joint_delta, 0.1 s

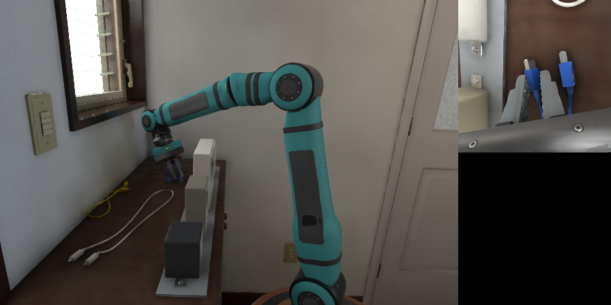R joints -6 8 102 0 99 44, 607 57 26, -49 -4 -87, 53 77 -34, 16. Camera -121 712 390, 58 -77 -27, -79 -61 4

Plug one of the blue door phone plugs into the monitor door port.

R504498508499495496499
